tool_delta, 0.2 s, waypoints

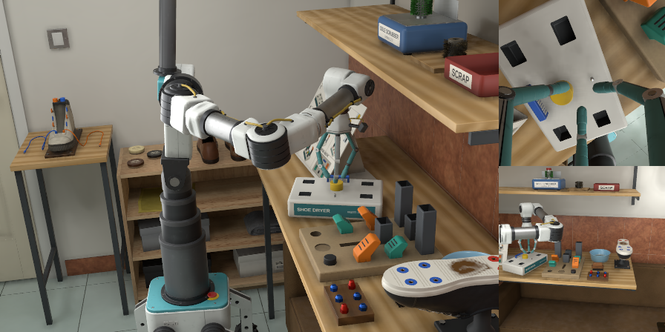R 217 768 1752, -5 100 -2, -90 -5 -42, 37, tips 0 -27 198, 21 13 198, -20 12 198. Base. Camera 888, -2 38 92, 100 5 0

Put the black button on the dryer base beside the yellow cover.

R561543495501500508502t500498501i504502501m495503501 B500500500
